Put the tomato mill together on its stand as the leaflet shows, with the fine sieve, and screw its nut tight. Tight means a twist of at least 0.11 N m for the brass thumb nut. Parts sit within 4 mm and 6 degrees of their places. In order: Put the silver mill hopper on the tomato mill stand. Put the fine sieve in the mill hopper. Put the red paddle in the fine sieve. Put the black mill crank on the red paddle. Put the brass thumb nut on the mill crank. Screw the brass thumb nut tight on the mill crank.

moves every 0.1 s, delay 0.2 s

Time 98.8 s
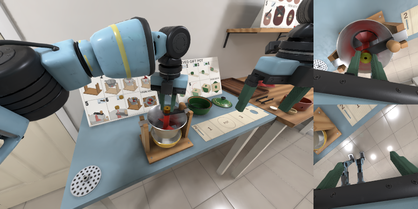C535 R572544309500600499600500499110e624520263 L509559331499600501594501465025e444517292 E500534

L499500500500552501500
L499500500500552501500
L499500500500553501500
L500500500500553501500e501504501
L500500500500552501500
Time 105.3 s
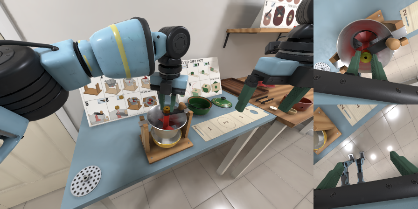C535 R572544309500600499600500499110e624520263 L509558331499600501591501459025e444517292 E500534

L500501500500551501500e500504501
L500501500500551501500
L500501500500551501500
L500501500499551501500e501505501
L500501500499551501500
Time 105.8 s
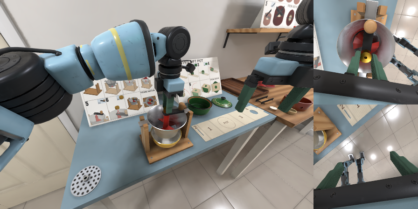C535 R572544309500600499600500499110e624520263 L509559331499600501520501402025e444519293 E500534

L500501500500551501500
L500501500500551500500e500501501
L500501500499551500500
L500501500500551501500
L500501500500551501500
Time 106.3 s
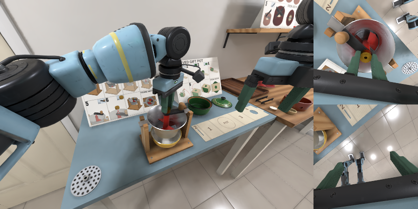C535 R572544309500600499600500499110e624520263 L509559331499600501431500427025e444522294 E500534

L500501500499550501500e501502500
L500501500499550501500
L500501500500540501500
L500501500500520500500
hold
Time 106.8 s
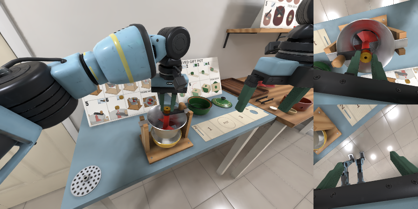C535 R572544309500600499600500499110e624520263 L509559331499600501401499513025e444523294 E500534

hold
L501501500500516500500
L501501500500533501500
L501501500500540501500e502500500
L500501500500538500500
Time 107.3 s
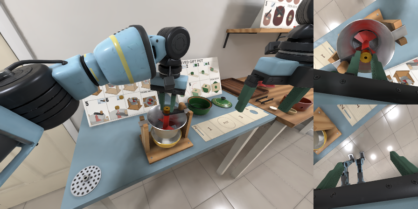C535 R572544309500600499600500499110e624520263 L509559331499600501408499539025e444524294 E500534

L500501500500524500500
L500500500500499500500
hold
hold
hold
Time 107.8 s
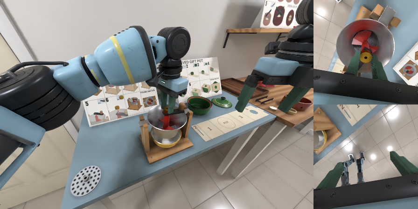C535 R572544309500600499600500499110e624520263 L509559331499600501434498575026e445525294 E500534

hold
L500500500500503500500
L500500500500507500500
L500500500500510500500
L500500500500497500500
hold
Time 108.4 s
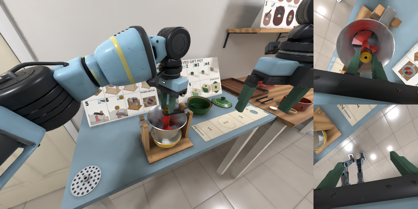C535 R572544309500600499600500499110e624520263 L509559331499600501435499576026e445525294 E500534

hold
hold
hold
L500500500500500500522
hold
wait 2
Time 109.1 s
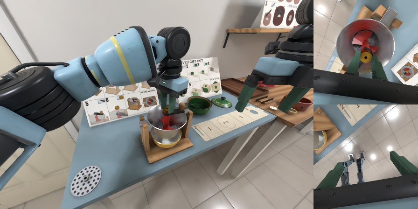C535 R572544309500600499600500499110e624520263 L509559331499600501433499574025e445525295 E500534

L500497500
L500491500
L498481500
L494469499
L483467497500500500522e490476494
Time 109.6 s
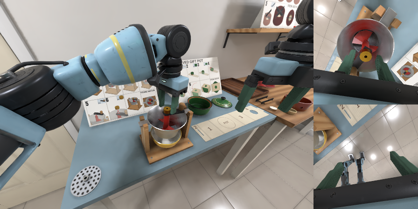C535 R572544309500600499600500499110e624520263 L509557331499600501433499574047e445524294 E500534

L466474495e468477494
L453483494e454487496
L449490493e450495496
L454495493e454493492
L462496494e463493491
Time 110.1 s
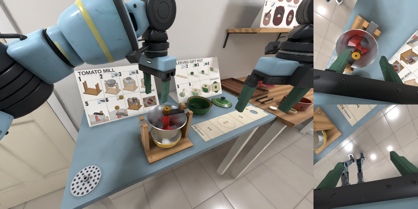C535 R572544309500600499600500499110e624520263 L495543329499600501433498574069e434515292 E500534

L473497495e475496493
L482498497e484500496
L490499499
hold
L500500500
